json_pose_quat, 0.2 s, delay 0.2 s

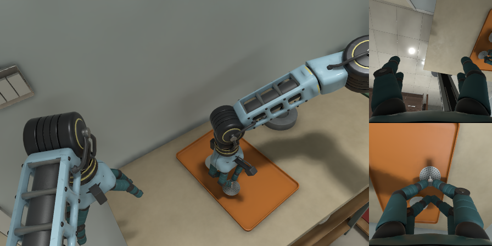R 497 -70 76, 0 0 -100, 0 100 0, 6, tips 18 -11 130, 19 11 131, -19 6 131, -19 -5 131. L 536 240 276, 0 0 -100, 0 -100 0, 112, tips 19 66 131, 19 -66 131, -19 -66 131, -19 66 131. Camera 205 260 791, 55 -40 -74, -67 -73 -10
{"right": {"position": [0.497, -0.070, 0.076], "rotation": [0.001, 0.001, 1.000, -0.001], "gripper": 0.006, "thumb": [0.018, -0.011, 0.130], "index": [0.019, 0.011, 0.131], "middle": [-0.019, 0.006, 0.131], "ring": [-0.019, -0.005, 0.131]}, "left": {"position": [0.536, 0.240, 0.276], "rotation": [0.001, 1.000, 0.000, -0.001], "gripper": 0.112, "thumb": [0.019, 0.066, 0.131], "index": [0.019, -0.066, 0.131], "middle": [-0.019, -0.066, 0.131], "ring": [-0.019, 0.066, 0.131]}}

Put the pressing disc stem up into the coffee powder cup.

{"right": {"position": [0.517, -0.163, 0.129], "rotation": [0.000, 0.001, 1.000, -0.002], "gripper": 0.000, "thumb": [0.018, -0.001, 0.126], "index": [0.019, -0.005, 0.124], "middle": [-0.019, -0.008, 0.123], "ring": [-0.019, 0.011, 0.123]}, "left": {"position": [0.536, 0.239, 0.276], "rotation": [0.001, 1.000, 0.001, -0.001]}}
